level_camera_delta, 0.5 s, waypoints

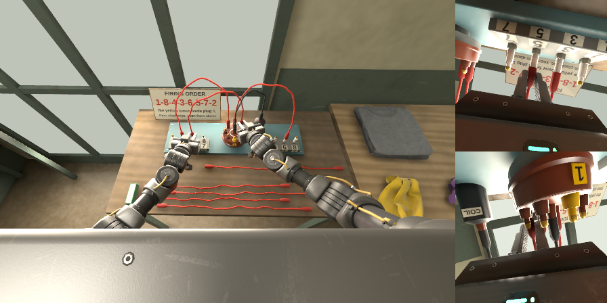R 66 697 554, -33 39 86, -93 0 -36, 16. L -163 724 507, 12 46 88, -99 0 14, 16. Base. Head 0 60. Camera 818, 0 86 50, 100 0 0

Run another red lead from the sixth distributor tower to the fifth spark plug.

R499498499496499498484 L500526500494500501484 B500500500
